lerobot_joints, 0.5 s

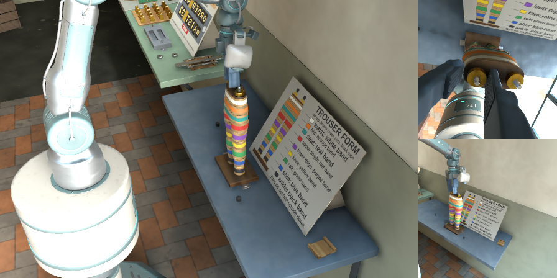R joints 2 12 101 -7 68 -167, 513 -43 327, -2 -12 -99, -20 -97 12, 35. Torso joints 109. Base. Camera -8 -1138 1041, 29 74 -60, 92 -39 -4
{"j1.pos": 1.6, "j2.pos": 12.2, "j3.pos": 100.5, "j4.pos": -7.4, "j5.pos": 68.3, "j6.pos": -167.0, "grip.pos": 39, "t1.pos": 108.6, "forward.pos": 0.0, "left.pos": 0.0, "turn_left.pos": 0.0}

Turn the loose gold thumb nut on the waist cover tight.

{"j1.pos": 1.5, "j2.pos": 12.3, "j3.pos": 100.3, "j4.pos": -7.4, "j5.pos": 68.6, "j6.pos": -166.8, "grip.pos": 17, "t1.pos": 108.6, "forward.pos": 0.0, "left.pos": 0.0, "turn_left.pos": 0.0}
